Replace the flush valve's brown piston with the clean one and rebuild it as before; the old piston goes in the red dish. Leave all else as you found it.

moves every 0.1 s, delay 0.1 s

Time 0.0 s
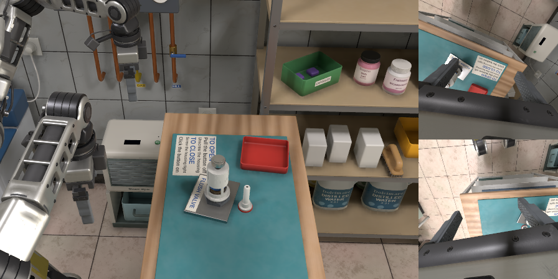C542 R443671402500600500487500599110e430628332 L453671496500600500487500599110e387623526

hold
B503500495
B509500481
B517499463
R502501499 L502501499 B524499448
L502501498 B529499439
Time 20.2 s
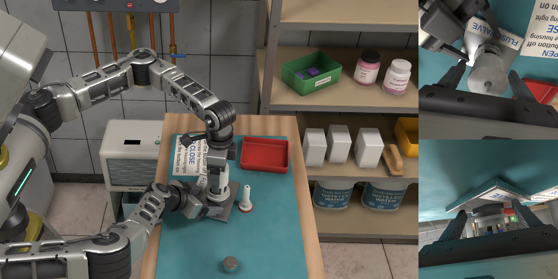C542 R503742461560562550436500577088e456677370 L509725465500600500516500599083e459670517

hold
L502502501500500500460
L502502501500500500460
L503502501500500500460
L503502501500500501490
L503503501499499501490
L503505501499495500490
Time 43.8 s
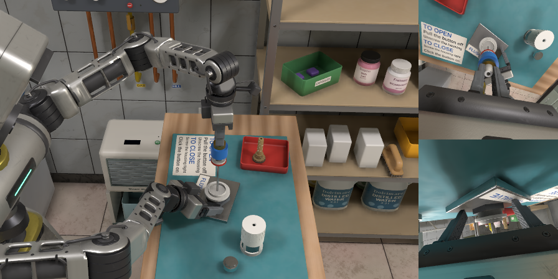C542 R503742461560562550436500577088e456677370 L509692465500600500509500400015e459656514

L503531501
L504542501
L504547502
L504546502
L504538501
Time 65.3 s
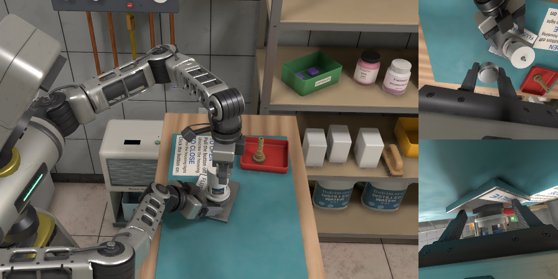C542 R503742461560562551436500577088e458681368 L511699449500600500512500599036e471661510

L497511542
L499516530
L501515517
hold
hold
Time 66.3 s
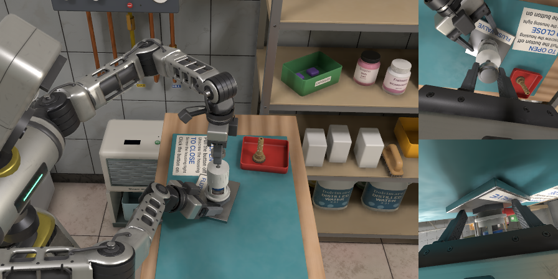C542 R503742461561562550436500577088e458681368 L509705465500600500512500599036e464665520

L503514501
L503514501
L503514501
L502514501
L502514501
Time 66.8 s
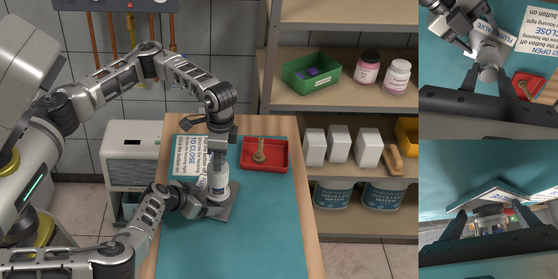C542 R503742461561562550436500577088e458681368 L509712465501600500512500599036e463667520

L502517501
L502519501
L502520501
hold
hold
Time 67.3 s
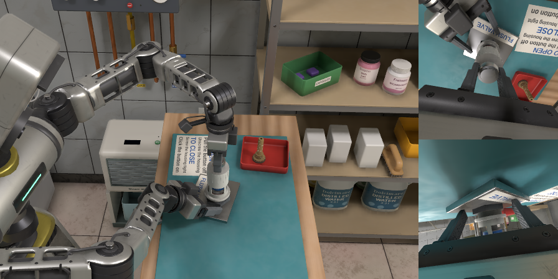C542 R502742461561562550436500577088e458681368 L509712465501600500512500599036e463667520

L502514501
L502509501
L502504501
L502499501
L502498501
hold
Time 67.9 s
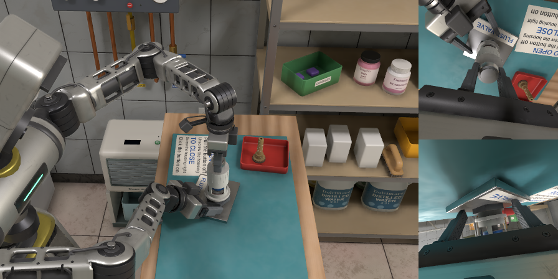C542 R503742461561562550436500577088e458681368 L509712465501600500512500599036e463667520

hold
L502498501500501501540
L502498501500501501540
L502500501500500501529
hold
hold
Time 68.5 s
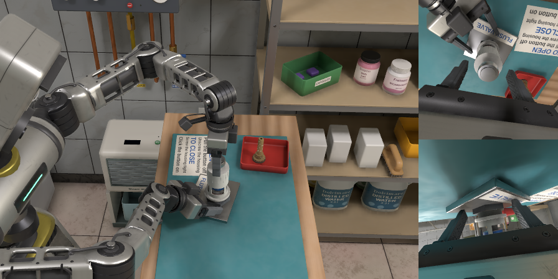C542 R503742461560562550436500577088e458681368 L509711465501600500513500599080e463667520

hold
R499519496 L502495501
R499507496 L502481501e501491498
R494492493 L499470503e499486499
R484475487 L491465506
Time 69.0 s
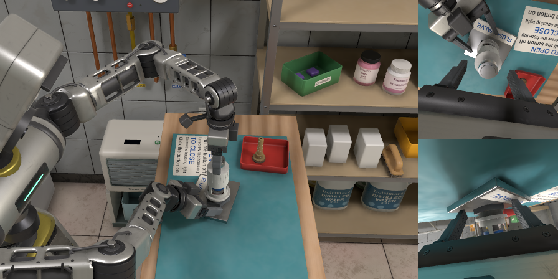C542 R502742460559565549436500577088e458678367 L509705466500600500513500599080e463664520

R476464480 L480468511
R472465477 L470477516
R474471479 L465487520
R479478483 L463493521
R487486489 L467497519
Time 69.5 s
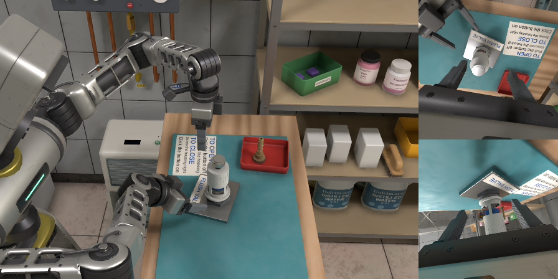C542 R490725450558566548436500577088e458664354 L495692474500600500513500599080e453663529

R495494495 L474500515
L484501509
R500501500 L493501504
hold
hold
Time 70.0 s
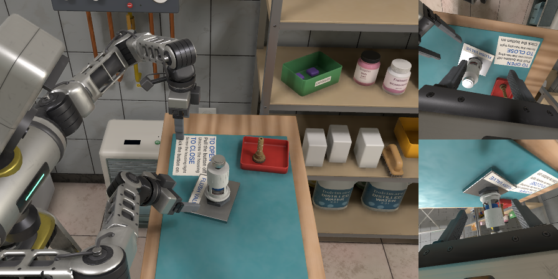C542 R487723448558566548436500577088e458663353 L485691479500600500513500599080e446665533

hold
hold
L499501499
L498500499
hold
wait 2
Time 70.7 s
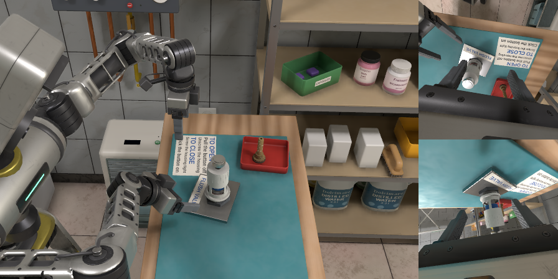C542 R487723448558566548436500577088e458663353 L485691479500600500513500599080e446665533

hold
hold
hold
hold
hold
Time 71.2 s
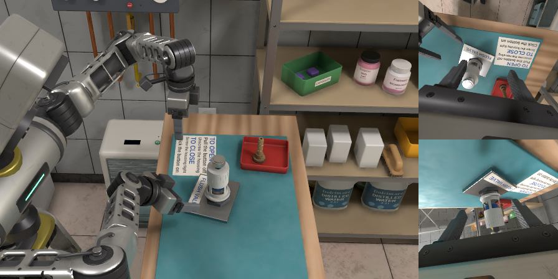C542 R487723448558566548436500577088e458663353 L485691479500600500513500599080e446665533

hold
hold
hold
hold
hold
